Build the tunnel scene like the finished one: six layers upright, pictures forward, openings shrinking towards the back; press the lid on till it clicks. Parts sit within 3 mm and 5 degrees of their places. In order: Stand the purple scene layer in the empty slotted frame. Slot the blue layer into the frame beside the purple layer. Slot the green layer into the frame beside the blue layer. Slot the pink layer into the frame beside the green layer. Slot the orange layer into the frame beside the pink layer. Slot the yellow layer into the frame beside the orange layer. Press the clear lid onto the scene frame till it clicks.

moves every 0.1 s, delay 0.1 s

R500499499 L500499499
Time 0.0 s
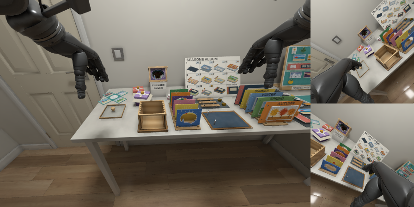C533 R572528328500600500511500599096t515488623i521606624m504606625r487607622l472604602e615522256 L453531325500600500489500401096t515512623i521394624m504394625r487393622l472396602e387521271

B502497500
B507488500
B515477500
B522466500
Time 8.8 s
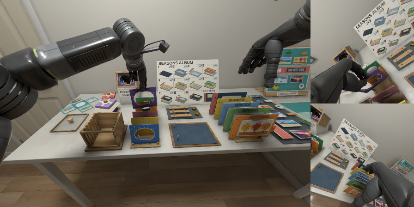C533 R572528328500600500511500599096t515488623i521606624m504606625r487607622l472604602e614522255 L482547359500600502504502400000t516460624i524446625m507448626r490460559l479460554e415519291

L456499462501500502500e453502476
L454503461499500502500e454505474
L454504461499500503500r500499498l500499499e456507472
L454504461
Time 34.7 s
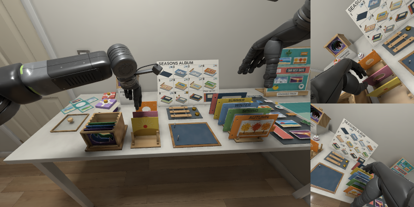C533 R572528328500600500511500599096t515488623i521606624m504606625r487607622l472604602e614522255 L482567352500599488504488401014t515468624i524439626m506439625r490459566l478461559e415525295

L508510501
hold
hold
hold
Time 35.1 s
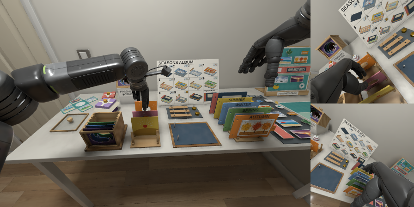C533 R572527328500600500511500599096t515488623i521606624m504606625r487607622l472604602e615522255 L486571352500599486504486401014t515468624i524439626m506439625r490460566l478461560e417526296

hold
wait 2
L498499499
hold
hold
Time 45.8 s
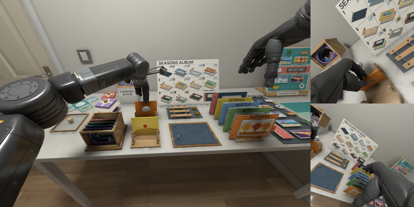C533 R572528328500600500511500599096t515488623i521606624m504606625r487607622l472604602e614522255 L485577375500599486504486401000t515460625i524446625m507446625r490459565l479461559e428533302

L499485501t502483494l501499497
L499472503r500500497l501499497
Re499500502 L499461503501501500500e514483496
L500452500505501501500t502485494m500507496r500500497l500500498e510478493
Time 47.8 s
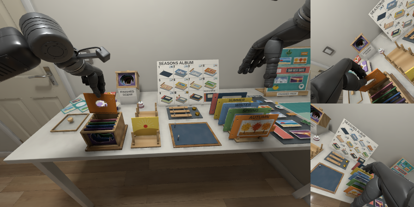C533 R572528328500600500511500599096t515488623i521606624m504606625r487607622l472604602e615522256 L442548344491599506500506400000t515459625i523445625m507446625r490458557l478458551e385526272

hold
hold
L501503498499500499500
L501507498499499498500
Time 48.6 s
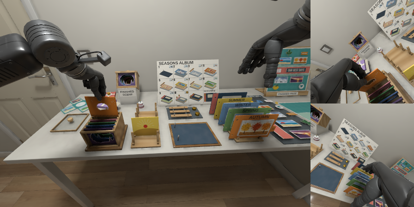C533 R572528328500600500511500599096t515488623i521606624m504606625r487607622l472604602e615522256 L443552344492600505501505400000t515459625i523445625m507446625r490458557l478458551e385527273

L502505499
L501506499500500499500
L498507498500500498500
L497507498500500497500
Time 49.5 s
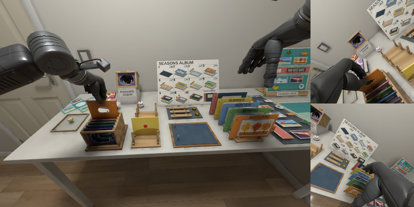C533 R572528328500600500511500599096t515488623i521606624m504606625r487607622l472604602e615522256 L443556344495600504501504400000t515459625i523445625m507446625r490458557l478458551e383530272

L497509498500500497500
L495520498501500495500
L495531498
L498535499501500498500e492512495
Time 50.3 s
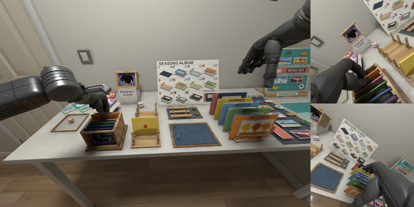C533 R572528328500600500511500599096t515488623i521606624m504606625r487607622l472604602e615522256 L441575344500600505501505400000t515459625i523445625m507446625r490458557l478458551e378538270

hold
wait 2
L501500499t501489496i499506498m499506497r500499499
L501501499t500496499i500502499m500502499r500500499
Lt500501500i500499500m500499500r500501500
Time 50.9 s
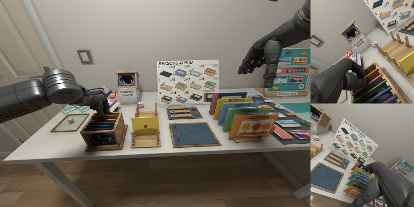C533 R572528328500600500511500599096t515488623i521606624m504606625r487607622l472604602e615522256 L441576344500600505501505400000t515459625i524445625m507446625r490457556l478458551e378539270

L500498499t500501500i500498500m500499500r500500501
L500493499t500502500i500498500m500498500
L501486499t500502500i500498500m500498500
L509478498499500500500t500507500i500495500m500495500r500501501l500501501
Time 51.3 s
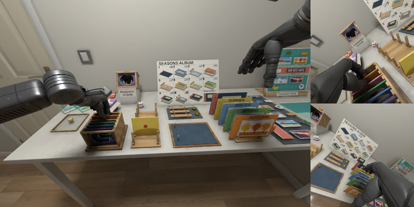C533 R572528328500600500511500599096t515488623i521606624m504606625r487607622l472604602e615522256 L441575344500600505501505400003t515461625i524443625m507444626r490458557l478458551e378538270

L520474498497500500500m500495500r500500503l500500503
L538480499495499500500i500497500r500500504l500502505e528477524
L554490499493499500500r500501504l500501503e539475532
L562498498493499500500m499500500r500501502l501503504e547477535
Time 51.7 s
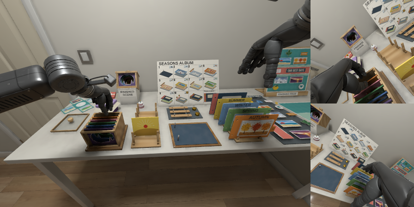C533 R572528328500600500511500599096t515488623i521606624m504606625r487607622l472604602e615522256 L451567343500600501502501400014t515467625i524439625m507439625r490458560l478460555e387530278

L564499498493499500500r500500502l501501503e550480533
L562499498493499500500r500500502l501501503e551484530
L560500497493499500500r500500502e552487527
L546506496494499499500r500500502l500500501
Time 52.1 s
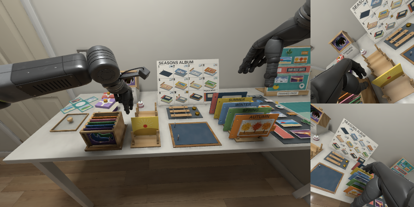C533 R572528328500600500511500599096t515488623i521606624m504606625r487607622l472604602e615522255 L475567342500600491503491400014t515468625i524439625m506439625r490459563l479461559e407523289

L530512496496499499500r500500502
L513511498
Lr500501501
L499500499r500501501
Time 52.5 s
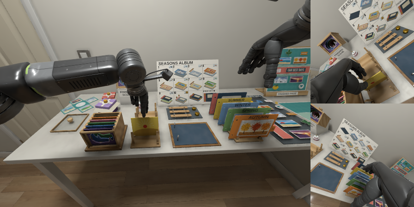C533 R572528328500600500511500599096t515488623i521606624m504606625r487607622l472604602e614522255 L486571342501599486504486401014t515468625i524439625m506439625r490459565l478461559e413524293

hold
hold
L499507498
L498515497t500495500i500503500m500503500
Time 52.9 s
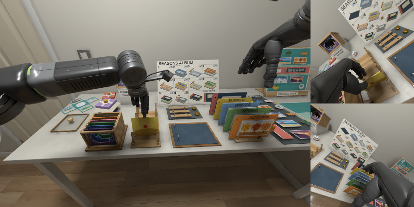C533 R572528328500600500511500599096t515488623i521606624m504606625r487607622l472604602e615522255 L486571342501599486504486401014t515468625i524439625m506439625r490460566l478461559e413524293

L498516497t500493500i500505500m500505500
L498510498i500505500m500505500
L499504498t500493500i500506500m500505500
Li500506500m500505500
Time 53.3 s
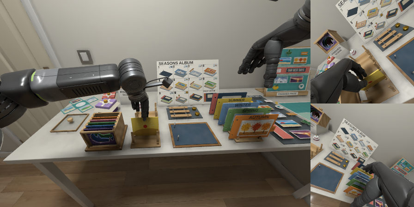C533 R572528328500600500511500599096t515488623i521606624m504606625r487607622l472604602e615522255 L486576341501599486504486401003t515461625i524443626m506443626r490460566l478461559e412527294

Li500506500m500506500
Lt500493497i499502498m500502498r500500499
Lt501486495i498503498m500503497r500500497l501499498
L499499500t502481492i498505497m500505496
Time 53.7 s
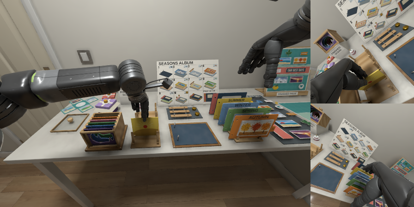C533 R572528328500600500511500599096t515488623i521606624m504606625r487607622l472604602e615522256 L486577341501599486504486401000t515461625i524446626m506446626r490460566l478461559e412527294

L499493500t502484494r500500497l501499497
L499484501i499508497m499508497r500500497
L500470502501501500500l500500498e505487496
L500459503502501500500r500500497l500500498e507482494
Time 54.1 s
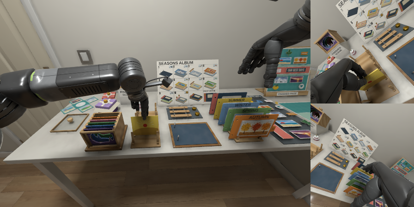C533 R572528328500600500511500599096t515488623i521606624m504606625r487607622l472604602e615522255 L486573341501599486504486401000t515458624i524445626m506445626r490460562l479460556e413525293

L500449499506501501500e505478490
L498446495510501502500m500507496r500499497l500499498e502477487
L488448492513502503500e491480483
L475456494513503503500r500499497l500499498e480487481
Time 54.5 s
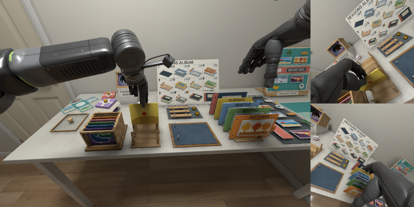C533 R572528328500600500511500599096t515488623i521606624m504606625r487607622l472604602e614522255 L486554341499600495503495400000t515458625i524445626m506445626r490459559l479460554e413515288

L458475500509502503500e469499482
L448492507504501502500e464510484
L442503512501500502500r499499499l500499499e463516485
L442505512500500503500e465518485
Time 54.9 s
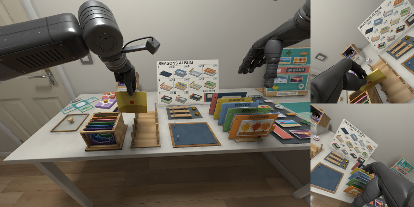C533 R572528328500600500511500599096t515488623i521606624m504606625r487607622l472604602e615522256 L469546343496600506500506400000t515458625i524445626m507445625r490459557l478459552e399518281

L444504510500500503500e469517485
L447503509500500503500e472517485
L458502507e479514488
L470502506500500502500e486509491
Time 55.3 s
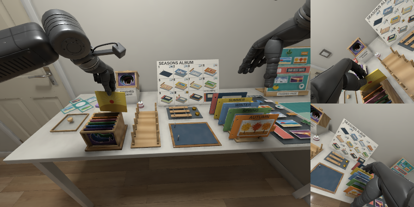C533 R572528328500600500511500599096t515488623i521606624m504606625r487607622l472604602e615522256 L448548347492600506500506400000t515458625i524445626m507445625r490458556l478458551e389524275

L484501503
hold
hold
hold
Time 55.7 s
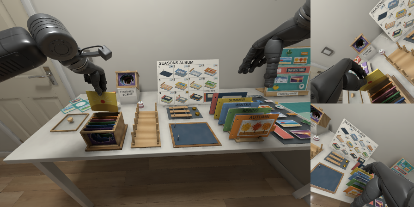C533 R572528328500600500511500599096t515488623i521606624m504606625r487607622l472604602e615522255 L442548348491599505500505400000t515458625i524445626m507445625r490458556l478458551e387525274

hold
hold
L500503499500497500500
L500507498499495499500
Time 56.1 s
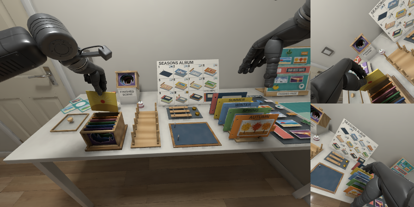C533 R572528328500600500511500599096t515488623i521606624m504606625r487607622l472604602e615522256 L442549348491599505501506400000t515458625i524445626m507445625r490458556l478458551e387525274

L500508498
L500506499
L501505499
L502505499
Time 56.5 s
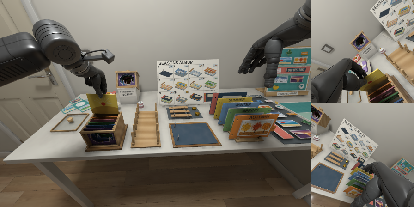C533 R572528328500600500511500599096t515488623i521606624m504606625r487607622l472604602e615522255 L442552348491600504504505400000t515458625i524445626m507445625r490458556l478458551e387526275

L502506499
L500506499t503486495i498508497r500499499
L498507499500500498500
L497506499500500497500
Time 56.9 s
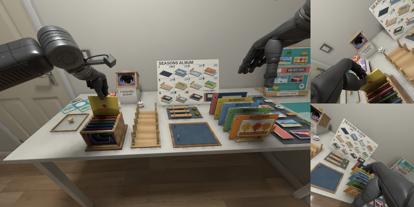C533 R572528328500600500511500599096t515488623i521606624m504606625r487607622l472604602e615522255 L443555348492600504504504400000t516458625i524445626m507445625r490457556l478458551e386527275

L497504498
hold
L500499499
hold
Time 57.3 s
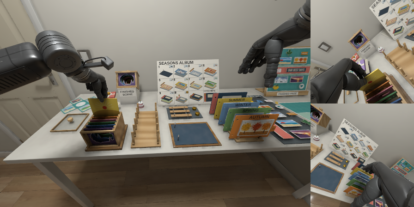C533 R572528328500600500511500599096t515488623i521606624m504606625r487607622l472604602e615522256 L442556348494600504504504400000t516458625i524445626m507445625r490457556l478458551e385529274

hold
hold
L497509499501500497500
L495520499501500495500
L495532498
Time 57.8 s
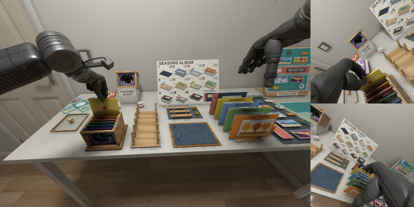C533 R572528328500600500511500599096t515488623i521606624m504606625r487607622l472604602e615522256 L441558348496600505504505400000t516458625i524445626m507445625r490457556l478458551e383531273

L498535499500500498500e492514497
L500533499e494511498
L500525499e497506499
L500513499e499503500
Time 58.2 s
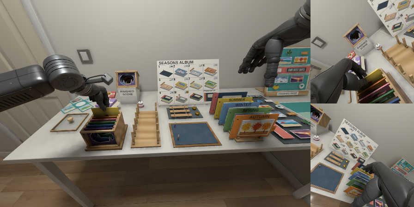C533 R572528328500600500511500599096t515488623i521606624m504606625r487607622l472604602e615522255 L441571348499600505504505400000t516459625i524445626m507445625r490457556l478458551e380536272

Le500502501
hold
hold
hold
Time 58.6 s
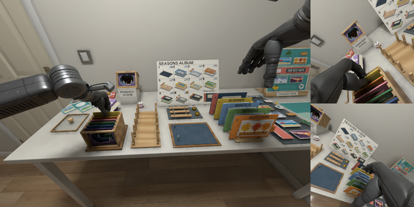C533 R572528328500600500511500599096t515488623i521606624m504606625r487607622l472604602e615522256 L441574348499600505504505400000t516459625i524445626m507445625r490457556l478458551e380537272

L501500499t501493497i499504498m499504498
L501501499t500501500i500501500m500501500
Li500499500m500499500
L500498499t500501500i500498500m500498500
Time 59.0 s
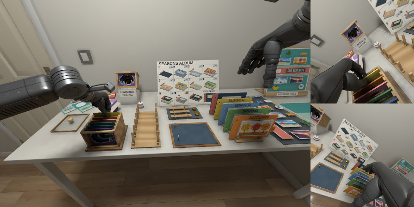C533 R572528328500600500511500599096t515488623i521606624m504606625r487607622l472604602e615522256 L441575348499600505504505400001t515461625i524446626m507445626r490457556l478458551e380537273

L500493499t500501500i500497500m500497500
L499487499500499500500t500499500i500499500m500500499
L495481500500496500500t500505500i500495500m500495500r500500501l500500501
L489479502500492500500t500511500i500490500m500490500r500501504l500502503
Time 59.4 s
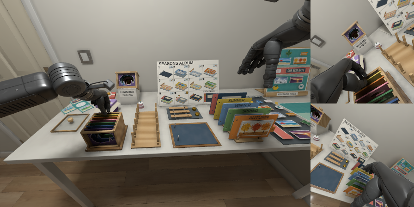C533 R572528328500600500511500599096t515488623i521606624m504606625r487607622l472604602e615522256 L440571348499600505506505400004t515462625i524443625m507443625r490457556l478458551e381536272

L481485504500487500500t500515499i500486500m500486500r500503505l501503505
L475493506500483500500i500490500m500491500r500502506l501501504
L472498506500480499500r500501503l500500502
L472499506500479499500i499499500r500500502l500500502e501498500
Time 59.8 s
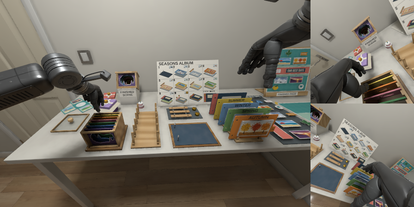C533 R572528328500600500511500599096t515488623i521606624m504606625r487607622l472604602e615522256 L432567351499600504527504404031t515476624i524430625m507430625r490460562l478460556e381535272

L472499506500479500500r500500502e502497501
L472498507500480500500e504496503
L472498507500480500500r500500502l501500502e504496503
L472499507500480500500r500500502
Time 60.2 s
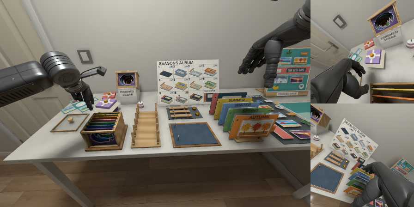C533 R572528328500600500511500599096t515488623i521606624m504606625r487607622l472604602e615522256 L421567354499600503552504415032t515476624i523430625m507430625r490460564l478460558e382533272

L473499506500480500500r500500502
L473499506500480499500l500501501
L473498506500480499500
L472498507499480500500
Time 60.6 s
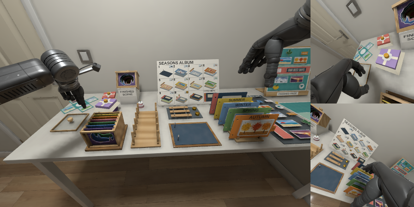C533 R572528328500600500511500599096t515488623i521606624m504606625r487607622l472604602e615522255 L410567356499600503573503432032t515476624i523430625m507430625r490460566l478461560e383533274

L472499507499480500500
L473499506500480500500
L473499506500480500500e509496508
L472498506500480500500
